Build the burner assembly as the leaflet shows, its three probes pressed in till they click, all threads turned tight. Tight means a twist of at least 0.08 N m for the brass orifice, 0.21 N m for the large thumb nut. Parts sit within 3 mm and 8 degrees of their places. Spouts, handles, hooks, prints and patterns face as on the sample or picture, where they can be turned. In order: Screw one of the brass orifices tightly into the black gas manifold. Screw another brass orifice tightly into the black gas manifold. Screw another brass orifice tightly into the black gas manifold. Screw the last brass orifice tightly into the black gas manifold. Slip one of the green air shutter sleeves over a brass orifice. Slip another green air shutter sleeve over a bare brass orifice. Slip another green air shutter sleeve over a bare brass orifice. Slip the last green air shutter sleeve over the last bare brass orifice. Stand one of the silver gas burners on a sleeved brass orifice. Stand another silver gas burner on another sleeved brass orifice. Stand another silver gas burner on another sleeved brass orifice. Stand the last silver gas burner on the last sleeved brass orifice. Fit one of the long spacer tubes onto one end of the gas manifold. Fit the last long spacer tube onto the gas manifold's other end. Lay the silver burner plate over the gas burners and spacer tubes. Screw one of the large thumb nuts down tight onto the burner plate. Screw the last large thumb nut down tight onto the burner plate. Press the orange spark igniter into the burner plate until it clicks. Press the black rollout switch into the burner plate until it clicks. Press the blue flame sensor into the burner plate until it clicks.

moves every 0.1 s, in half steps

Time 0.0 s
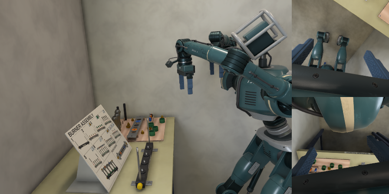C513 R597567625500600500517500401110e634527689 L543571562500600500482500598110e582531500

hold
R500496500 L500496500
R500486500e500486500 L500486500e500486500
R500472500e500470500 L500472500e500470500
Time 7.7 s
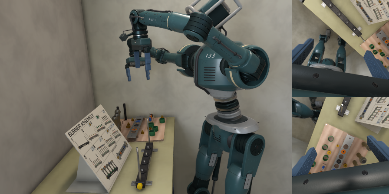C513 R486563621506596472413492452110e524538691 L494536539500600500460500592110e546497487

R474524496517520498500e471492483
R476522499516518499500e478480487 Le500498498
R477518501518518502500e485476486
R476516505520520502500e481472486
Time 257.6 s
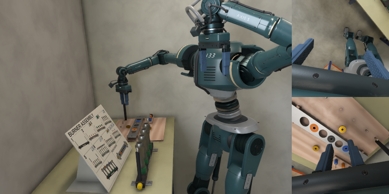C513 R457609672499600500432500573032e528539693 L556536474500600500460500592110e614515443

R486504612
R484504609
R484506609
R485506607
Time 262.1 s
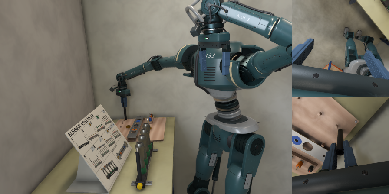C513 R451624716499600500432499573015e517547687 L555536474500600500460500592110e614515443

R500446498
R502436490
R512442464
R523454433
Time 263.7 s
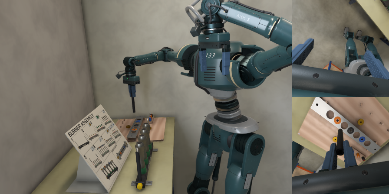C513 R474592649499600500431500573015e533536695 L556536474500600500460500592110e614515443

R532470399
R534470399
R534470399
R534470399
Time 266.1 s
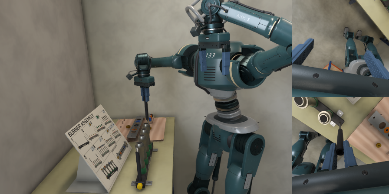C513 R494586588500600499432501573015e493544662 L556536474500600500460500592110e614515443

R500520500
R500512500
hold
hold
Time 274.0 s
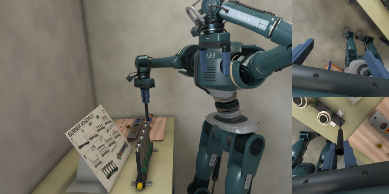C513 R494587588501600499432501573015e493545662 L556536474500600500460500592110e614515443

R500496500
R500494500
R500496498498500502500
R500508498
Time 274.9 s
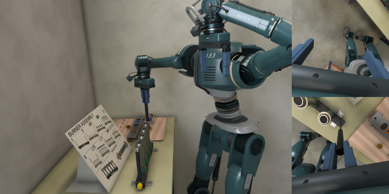C513 R494587588500600498432501573015e493545662 L556536474500600500460500592110e614515443

R502496500
R504494501
R504496501
R504506501500500500500
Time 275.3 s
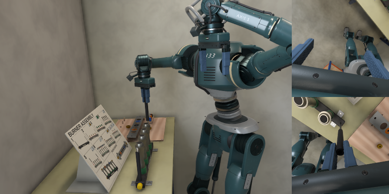C513 R494587588500600498431501573015e493545662 L556536474500600500460500592110e614515443

R504516501
R502514500
hold
hold
R502504500
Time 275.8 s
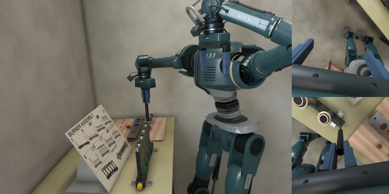C513 R494587588499600498432501573015e493545663 L556536474500600500460500592110e614515443

R502496500
R502494502
R503496503499500496500
R503506503
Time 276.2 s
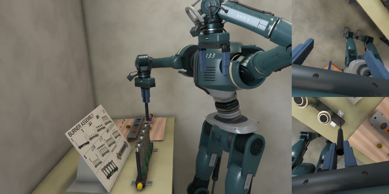C513 R494587588500600498432502573015e493545663 L556536474500600500460500592110e614515443

R502516500
R502514500
hold
hold
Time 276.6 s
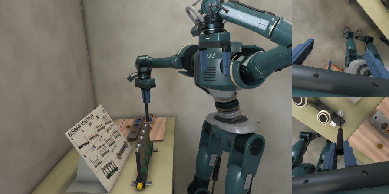C513 R495589589500600498432502573015e493545663 L556536474500600500460500592110e614515443

hold
R502518498
R500540498
R500562498502500498500
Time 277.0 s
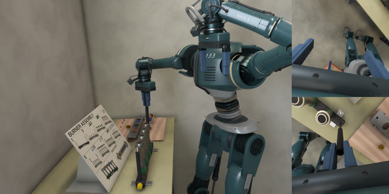C513 R495593589501600498432502573015e494547663 L556536474500600500460500592110e614515443

R500576500
R500582500
R500582502500500498500
R500574502e503522495
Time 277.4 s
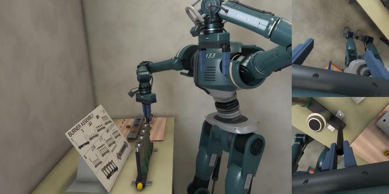C513 R494610588501600499432501573014e495554663 L556536474500600500460500592110e614515443

R500564502502500498500
R502546500
R502526502
R502512502
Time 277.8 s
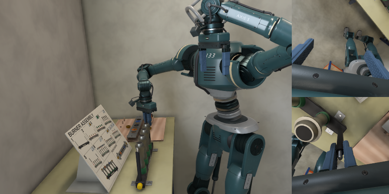C513 R494620588501600500432501573014e495557663 L555536474500600500460500592110e614515443

hold
hold
hold
R502504502500500498513
hold
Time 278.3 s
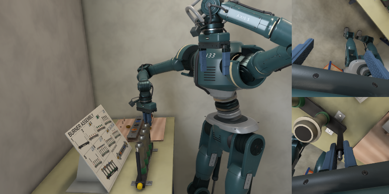C513 R494620588502600500432502573019e495557663 L556536474500600500460500592110e614515443

R500502500
hold
hold
hold
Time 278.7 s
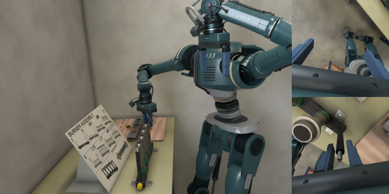C513 R494620588502600500432502573027e495557663 L556536474500600500460500592110e614515443

hold
hold
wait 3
R500484500
R500462500
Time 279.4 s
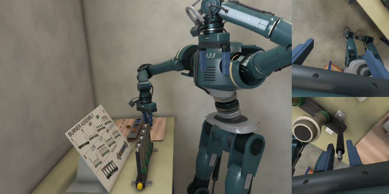C513 R494619588502600500432502573027e495557663 L556536474500600500460500592110e614515443

R497436503
R498418510500498500536
R491426531500492500500
R486452554500486500500
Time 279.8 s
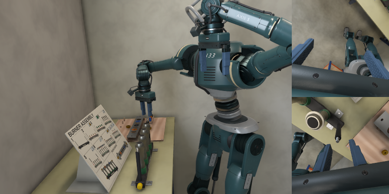C513 R493604591502600500430502571042e496551666 L556536474500600500460500592110e614515443

R479492577500480500500
R476524591500476500500
R475542597502476500500
R473548596502476502500
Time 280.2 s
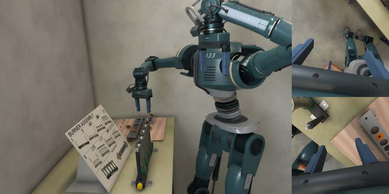C513 R489607609501600500419501559063e509547681 L556536474500600500460500592110e614515443

R473550596500476502500
R475550597500476500500
R475550595500476500500
R475550595500474500500
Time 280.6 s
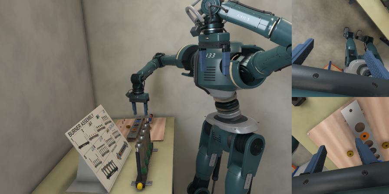C513 R483617630501600500410501544063e522543690 L556536474500600500460500592110e614515443

R475550595500474502500
R476550593500476502500
R474550593500476500500
R474548593500476500500
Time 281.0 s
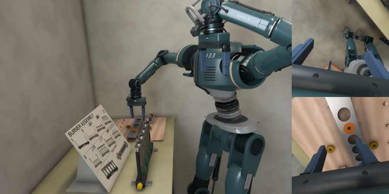C513 R478628650500600499404500527063e529540693 L556536474500600500460500592110e614515443

R477546589500476502500
R478544581500478502500
R487540552500486500500
R493532521500494500500
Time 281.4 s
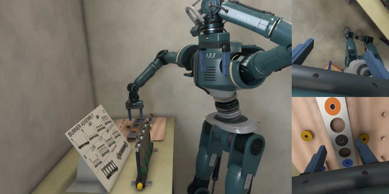C513 R473637666499600499401499513063e529540693 L556536474500600500460500592110e614515443

R499518506
hold
R500500500
hold
R500504500
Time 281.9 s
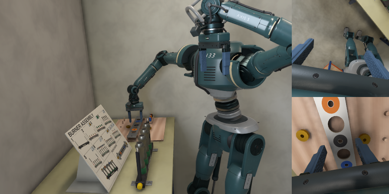C513 R473640667499600499401499512063e528541693 L556536474500600500460500592110e614515443

R500516500
R500532500502500500500
R500538500
R500534500
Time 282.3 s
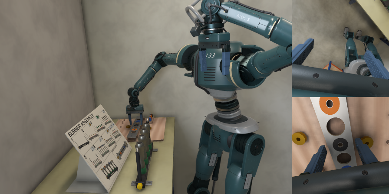C513 R473645667499600500401499512063e525543692 L556536474500600500460500592110e614515443

R500522500
R500512500
hold
R500500500
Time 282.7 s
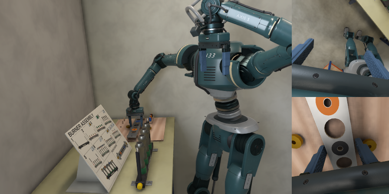C513 R473649667499600500401499512063e524544691 L556536474500600500460500592110e614515443

R500500500500500500460
R500500500500500500460
R500500500500500500460
R500500498500500500490
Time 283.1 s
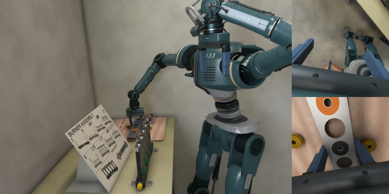C513 R473649667499600500401499512056e524544691 L556536474500600500460500592110e614515443

R500498498500500500490
R500498500500500500490
hold
hold
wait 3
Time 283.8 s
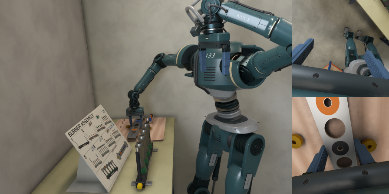C513 R473648667499600500401499512056e524544691 L556536474500600500460500592110e614515443

R500484498
R500466492
R502450470
R508442442
